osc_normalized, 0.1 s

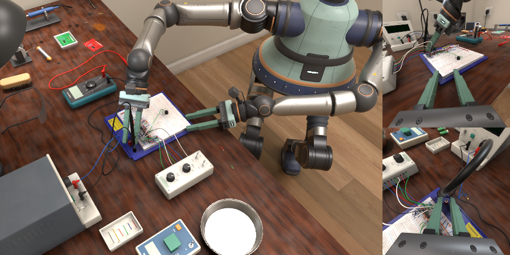R 528 -537 33, 67 -1 -75, 0 -100 1, 18. L 417 -379 20, 22 -94 -28, -97 -23 0, 36. Camera 1093 -276 817, -63 -9 -77, -17 98 2

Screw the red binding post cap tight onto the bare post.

[0.003, -0.002, -0.001, 0.000, 0.007, 0.184, 0.55, 0.000, 0.000, 0.000, 0.000, 0.000, 0.000, 0.10]
